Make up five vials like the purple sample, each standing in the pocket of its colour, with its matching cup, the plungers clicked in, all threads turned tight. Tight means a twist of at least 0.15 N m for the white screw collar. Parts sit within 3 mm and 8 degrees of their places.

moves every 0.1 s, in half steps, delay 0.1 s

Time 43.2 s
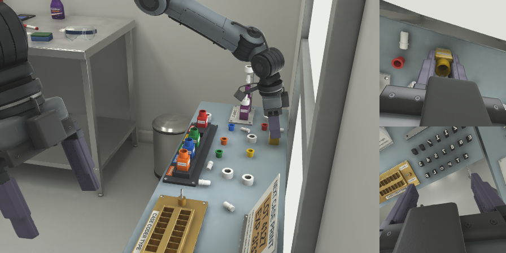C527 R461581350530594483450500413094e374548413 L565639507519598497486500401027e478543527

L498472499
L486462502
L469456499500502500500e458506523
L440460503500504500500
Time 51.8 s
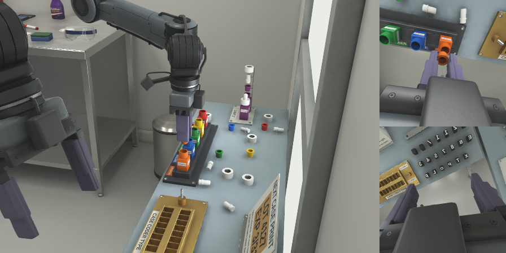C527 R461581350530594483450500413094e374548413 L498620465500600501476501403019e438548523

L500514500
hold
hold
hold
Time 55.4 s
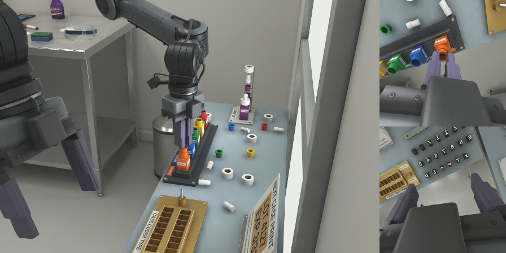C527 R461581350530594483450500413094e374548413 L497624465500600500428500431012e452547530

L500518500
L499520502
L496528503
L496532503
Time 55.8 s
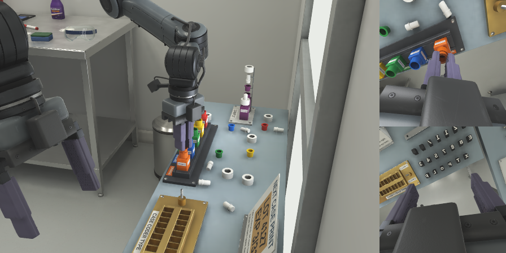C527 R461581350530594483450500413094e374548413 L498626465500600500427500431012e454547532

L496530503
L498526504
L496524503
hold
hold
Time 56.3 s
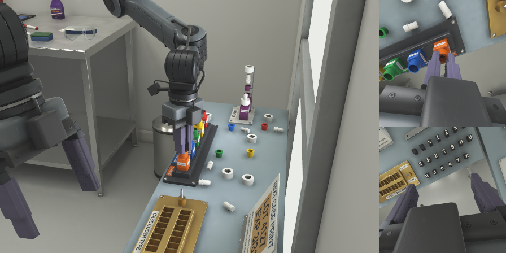C527 R461581350530594483450500413094e374548413 L498628465500600500427500431012e456546533

L499504502499498502521
L504486505500496500500
L524474519500490500500
L545474539500480500500e485504485
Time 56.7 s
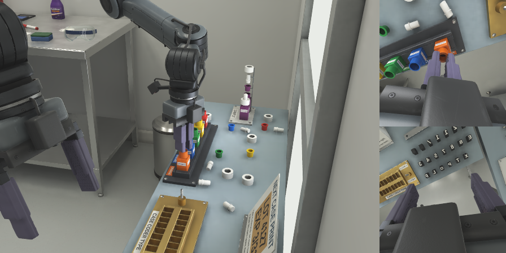C527 R461581350530594483450500413094e374549413 L498626466500600500429500430012e454547532

L561488557500468500500
L572502565500458500500
L574520566500452500500
L568536560500454500500
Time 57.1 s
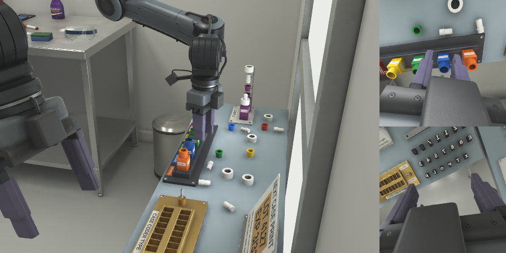C527 R461581350530594483450500413094e374548413 L513624478500600499450499413033e453548529

L548550546500462500500
L529556526500472500500
L512552511501486498500
L504538505501494498500
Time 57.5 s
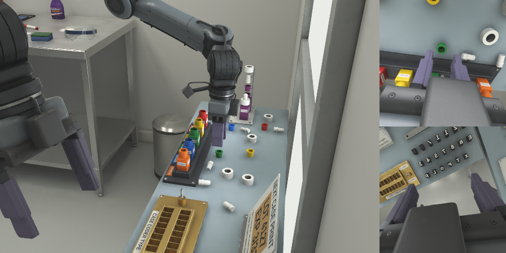C527 R461581350530594483450500413094e374548413 L522637487499600500475499403033e459546532

L500518500
L500504500
hold
hold
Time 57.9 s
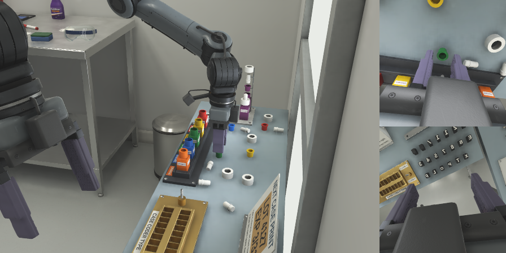C527 R461581350530594483450500413094e374548413 L522639487500600500476500403033e460546532

L499508497
L498516499
L500518500
L500514500
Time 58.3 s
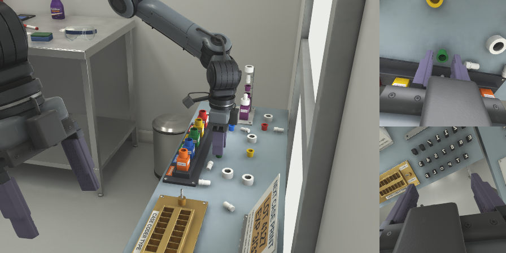C527 R461581350530594483450500413094e374548413 L522642487500600500476500403033e461546532

L500508500
hold
hold
L500500500500500500482
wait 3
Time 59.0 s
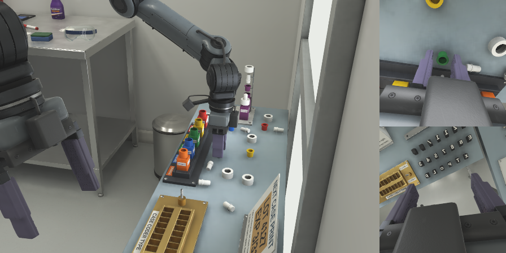C527 R461581350530594483450500413094e374548413 L522643487500600500476500403033e461546532

hold
hold
hold
hold
L500486500
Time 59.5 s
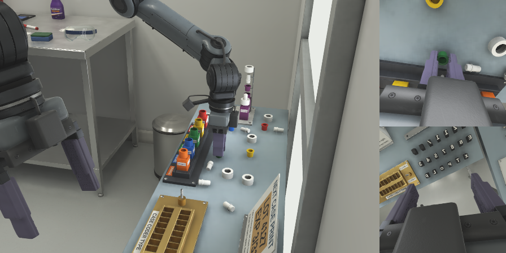C527 R461581350530594483450500413094e374548413 L522643487500600500476500403019e461546532

L498468499
L496444500
L490422502
L477414509e452512471
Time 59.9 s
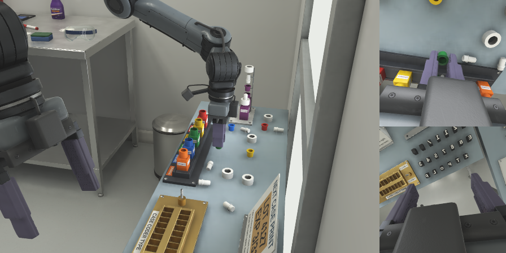C527 R461581350530594483450500413094e374548413 L521633487500600499476499403019e458546532

L460420515e433516442
L444444525e414512432
L434472527e409502450
L445498523e433490503
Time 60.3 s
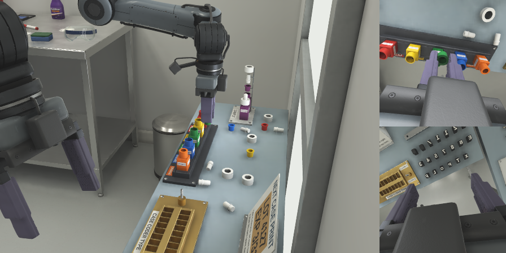C527 R461581350530594483450500413094e374548413 L512618491500600499476499403019e443549522

L462516516
L480524508
L492522503
L498514499
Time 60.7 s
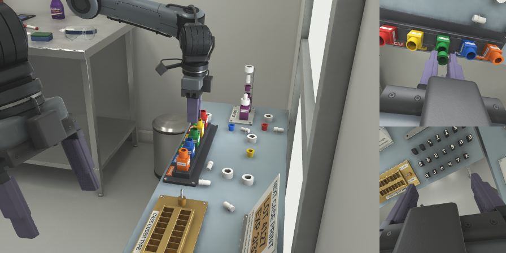C527 R461581350530594483450500413094e374548413 L504622494500600500476500403019e434546530

hold
hold
hold
L502506501
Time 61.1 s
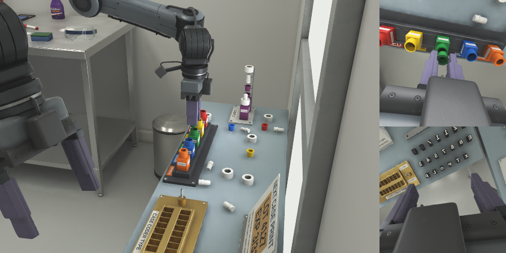C527 R461581350530594483450500413094e374548413 L504623494500600500476500403019e435546531

L501510503
L501510503500496500500
L500510500500492500500
L501510498500480500500
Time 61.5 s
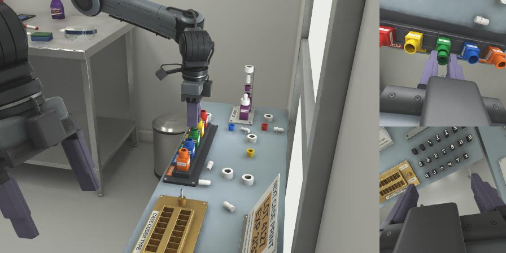C527 R461581350530594483450500413094e374548413 L505625494500600500478500402019e435545533

L500508500500468500500
L500504500500462500500
L500504500500462500500
L500506500500462500500
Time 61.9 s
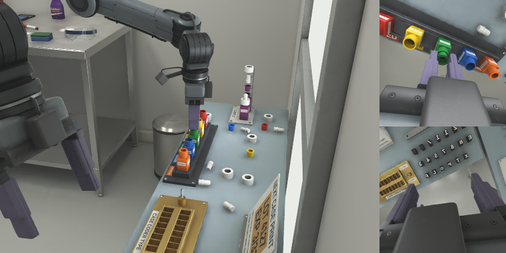C527 R461581350530594483450500413094e374548413 L505626494500600500502500400019e433545530

L498506499500462500500
L498506499500466500500
L498506499500472500510
L498506499500484500500
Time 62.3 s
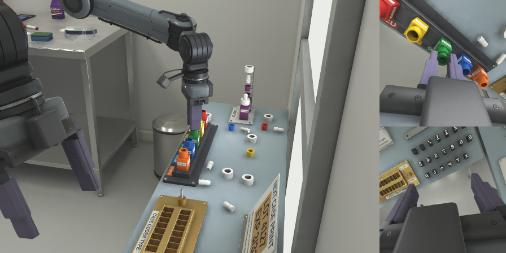C527 R461581350530594483450500413094e374548413 L505626494500600500527500404019e430546527

L498506499500494500500
hold
hold
hold
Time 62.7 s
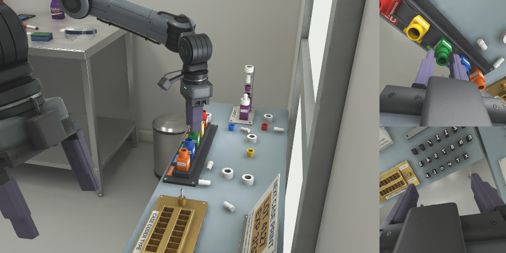C527 R461581350530594483450500413094e374548413 L504627494500600500532500405029e429546526

L500498500
L500486500
L500476500
L501484498
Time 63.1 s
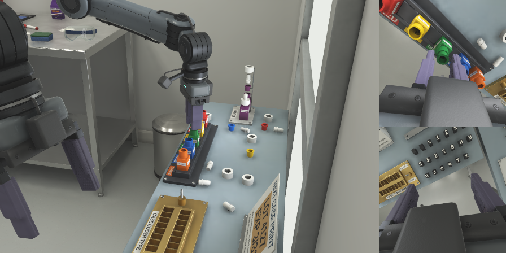C527 R461581350530594483450500413094e374548413 L504625494500600500532500405029e428546525

L500496500
hold
L502500501501500498483
hold
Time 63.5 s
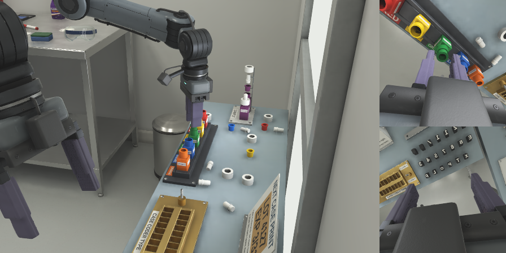C527 R461581350530594483450500413094e374548413 L505623494500600500532500405029e427546523

L500500500500500500500
hold
hold
hold
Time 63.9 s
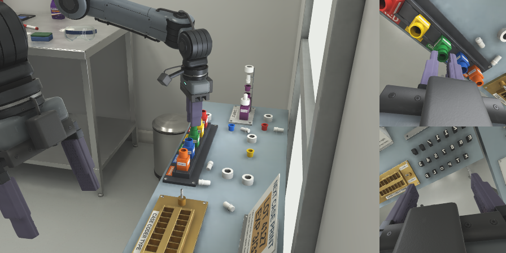C527 R461581350530594483450500413094e374548413 L505623494500600500532500405012e427546524

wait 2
L500502500
L499508502
L499516502
L498520499
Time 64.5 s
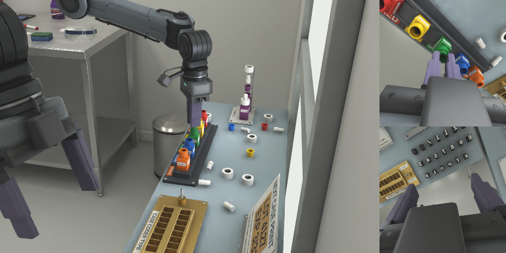C527 R461581350530594483450500413094e374548413 L505625494500600500532500405013e428546525

L497524501
L497532501e519498528
L497532501e520498526
L497528501
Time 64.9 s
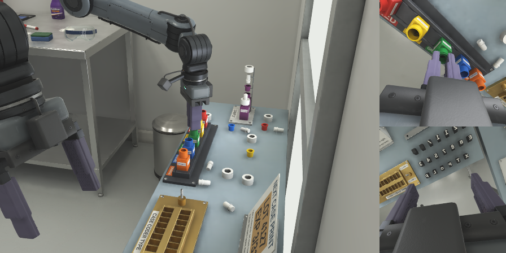C527 R461581350530594483450500413094e374548413 L505627494500600500532500405013e429545528

L496524500
hold
hold
L500504500500500500521
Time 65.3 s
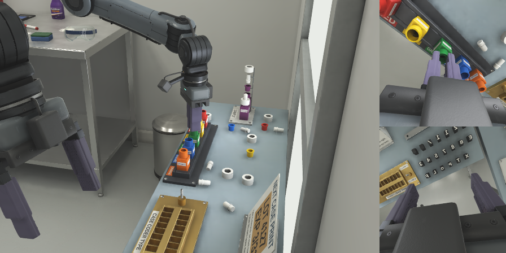C527 R461581350530594483450500413094e374548413 L505628494500600500532500405013e430545529

L507486499500502500500
L527476496500508500500
L551474493500516500500
L574484487500524500500
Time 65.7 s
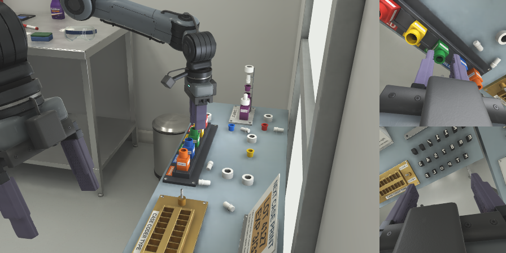C527 R461581350530594483450500413094e374549413 L511624493500600500526500403034e433548522

L589494485500532500500
L595504486500536500500
L592512487500538500500
L586526486500538500500
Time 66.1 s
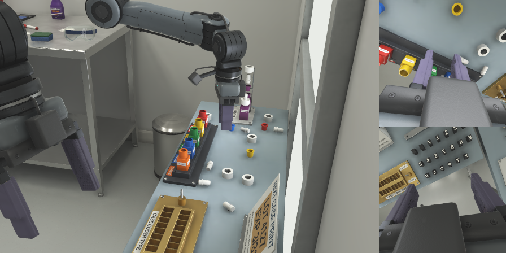C527 R461581350530594483450500413094e374548413 L528624491500600500503500400034e448550518

L579538487500534500500
L556546493500526500500
L531552496500518500500
L510548498500510500500
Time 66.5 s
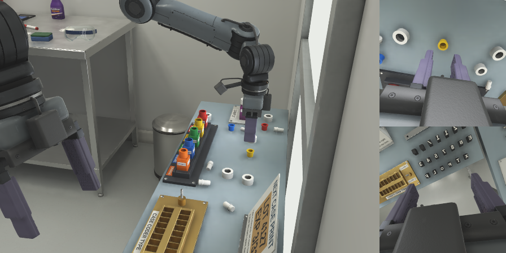C527 R461581350530594483450500413094e374548413 L544634488499600500478500402034e473546522

L503534499
L500516500499502497500
hold
L498502499500500500500
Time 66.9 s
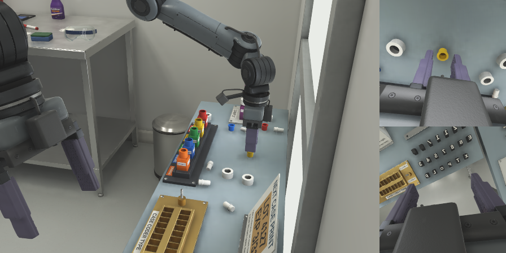C527 R461581350530594483450500413094e374548413 L544639488500600500476500403034e475546522

hold
hold
L500506500
L500514500
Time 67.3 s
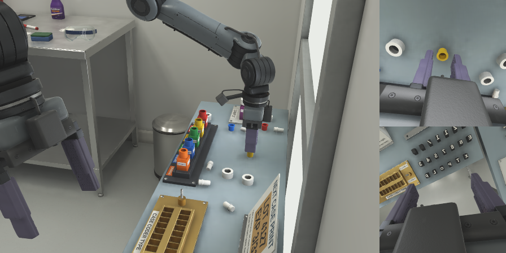C527 R461581350530594483450500413094e374548413 L544639488500600500476500403034e475546522

L500516500
L500514500
hold
L500502500
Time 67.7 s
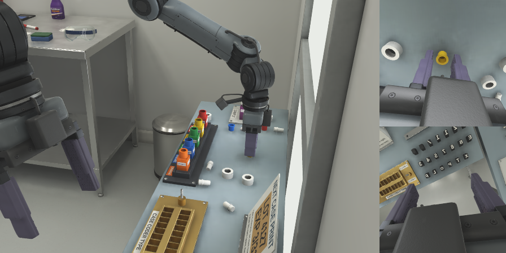C527 R461581350530594483450500413094e374548413 L544642488500600500476500403034e476545522

hold
L500500500500500500482
L500500500
hold
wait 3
